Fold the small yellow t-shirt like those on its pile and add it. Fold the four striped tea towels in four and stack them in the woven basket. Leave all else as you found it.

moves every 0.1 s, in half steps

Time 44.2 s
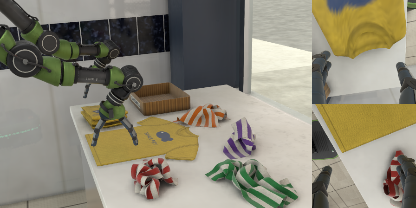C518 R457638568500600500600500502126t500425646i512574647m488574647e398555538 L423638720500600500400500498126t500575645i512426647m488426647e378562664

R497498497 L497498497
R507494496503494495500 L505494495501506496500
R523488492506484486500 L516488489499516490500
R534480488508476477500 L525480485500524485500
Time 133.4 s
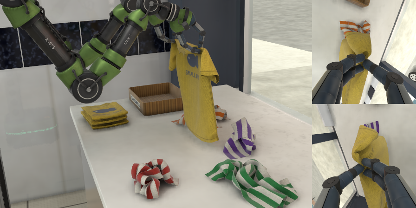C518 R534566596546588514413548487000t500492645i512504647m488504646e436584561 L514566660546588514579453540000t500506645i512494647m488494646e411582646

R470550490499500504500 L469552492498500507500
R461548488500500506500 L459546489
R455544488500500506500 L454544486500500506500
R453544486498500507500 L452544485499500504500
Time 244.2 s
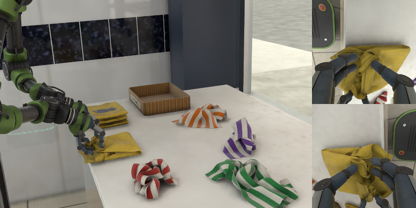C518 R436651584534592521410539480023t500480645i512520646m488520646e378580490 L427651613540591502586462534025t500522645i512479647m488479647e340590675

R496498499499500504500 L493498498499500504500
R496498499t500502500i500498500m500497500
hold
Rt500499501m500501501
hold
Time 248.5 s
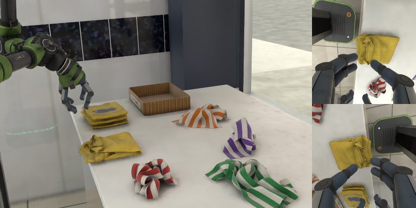C518 R427609581510599513404513475025t500479646i512520647m488521647e373550490 L418609610517598494593486534025t500522646i512479647m488479647e338561675

hold
hold
hold
hold
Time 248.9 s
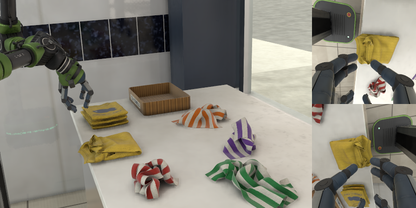C518 R427608581510599513404513475025t500479646i512520647m488521647e373549490 L418608610517598494593486534025t500522646i512479647m488479647e338560675

R520498476498508501500 L530516502502500508500t500502500i500498500m500498500
R542498451496516501500 L561532502502502514500t500505500i500496500m500496500
R559498429495524504500 L588546502504502520500i500496500m500496500
R565500421493528504500 L599552503502502522500t500503500m500497500
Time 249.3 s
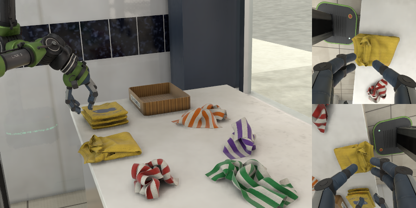C518 R433608574510599511402511483025t500479646i512520647m488521647e363548494 L426613610509599495594493533033t500526646i512476647m488476647e340562667

R568500418493528504500 L603552504502500522500
R569498420492528502500 L604554506502500522500
R571498420492528502500 L605554505504500522500
R571498420492528502500 L601554505504502522500
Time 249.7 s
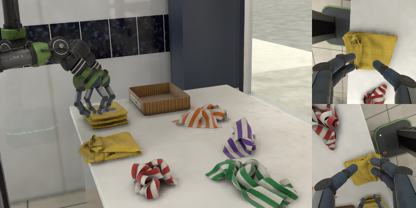C518 R443608562509599506400509498025t500479646i512520647m488521647e348550511 L442622611496600497594504533034t500526646i512475647m488475647e351566653

R572500417495530504500 L591556505502502516500
R574498415499532502500 L580560504499502513500
R575498414500532500500 L570564505498502509500
R575498412500532500500 L564566505498502507500
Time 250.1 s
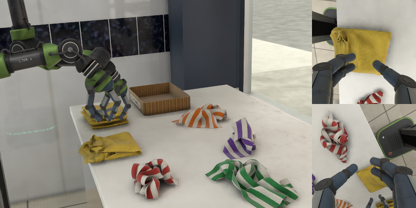C518 R455608549508600504401507514025t500479646i512520647m488521647e347554531 L455632612488599497594512532034t500526646i512475647m488475647e365567645

R575498414500532500500 L562566505498502507500
R574498415502532499500 L562566505497500505500
R563498428502528499500 L563566503497500505500
R540498451500518500500 L559562504497500505500
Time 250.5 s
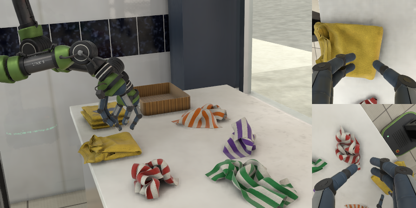C518 R466608536508600504405507530025t500479646i512520647m488521647e357560543 L465642612485599496594516531034t500526646i512475647m488475647e377565640

L542544503
L521524502
hold
hold
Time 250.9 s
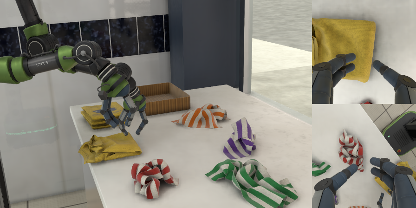C518 R468608534508600503406507532025t500479646i512520647m488521647e360561544 L469647612483598495593517531034t500526646i512475647m488475647e384563638

hold
hold
L502512501500502500500
L502524501
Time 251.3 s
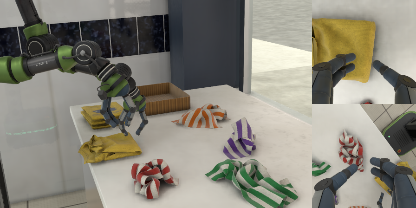C518 R468608534508600503406507532025t500479646i512520647m488521647e360561544 L469648612483598495594517531034t500526646i512475647m488475647e384563638

L502534501
L501534502
L499526502
hold
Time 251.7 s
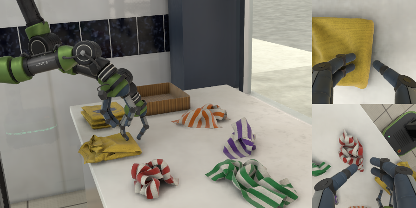C518 R468608534508600503406507532025t500479646i512520647m488521647e360561544 L469653613483598495594517530034t500526646i512475647m488475647e387563637

hold
hold
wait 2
L498504501
L498508499
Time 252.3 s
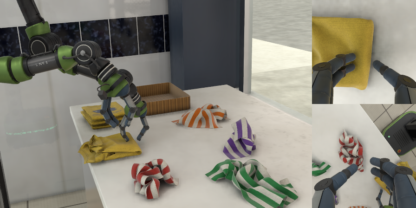C518 R468608534508600503406507532025t500479646i512520647m488521647e360561544 L470653613483598495594517530034t500526646i512475647m488475647e387562637

L498512499
L498514499
L498514501
L498514501
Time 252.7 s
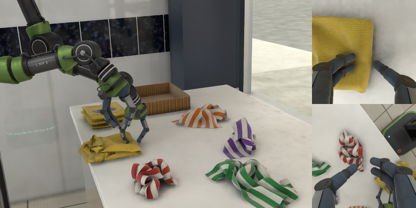C518 R468608534508600503406507532025t500479646i512520647m488521647e360561544 L469656612483598495594517530034t500526646i512475647m488475647e388562637

L498514501498498501500
L496516501
L496516501
L498514501
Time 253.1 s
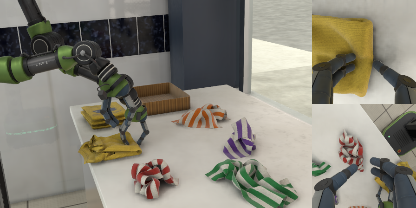C518 R468608534508600503406507532025t500479646i512520647m488521647e360561544 L469658612483598494593518531033t500526645i512475647m488475647e389562637

L498514501
L498498501
hold
L496496499t500503501
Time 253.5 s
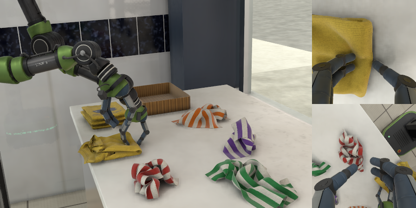C518 R468608534508600503406507532025t500479646i512520647m488521647e360561544 L470658613483598494593518531033t500525645i512475647m488475647e390562636

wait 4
L498500501
L498504501
L498506501
L496508501
hold
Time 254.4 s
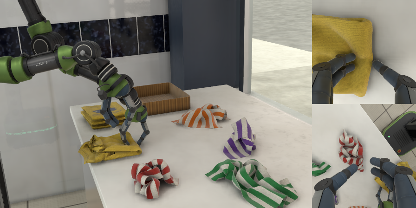C518 R468608534508600503406507532025t500479646i512520647m488521647e360561544 L470658612483598494593517531033t500525645i512475647m488475647e390561636

L496504499t500502501
hold
Lt500503501
hold
Lt500503501
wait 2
Lt500497501i500506500m500505500
L494504500t500496501
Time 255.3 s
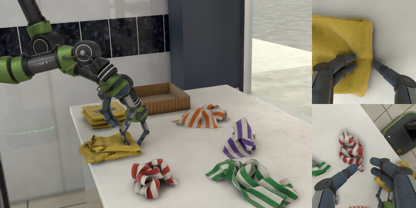C518 R468608534508600503406507532025t500479646i512520647m488521647e360561544 L470658612484599495594517531031t500525646i512477647m488477647e390562636

Lt500495500m500505500
L489504499t500495500i500506500m500505500
Lt500495500i500506500m500505500
L489502499t500495500i500506500m500505500
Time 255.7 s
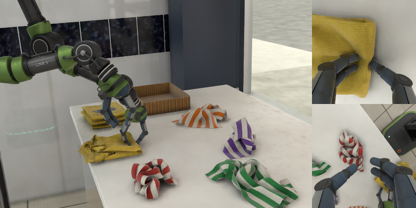C518 R468608534508600503406507532025t500479646i512520647m488521647e360561544 L469658612483598494593518531018t500518645i512483647m488482647e389562636

Lt500495500i500506500m500505500
L492502500t500495500i500506499m500505500
L494502500t500495500i500507499m500505500
L492502500t500495500i500506499m500506500
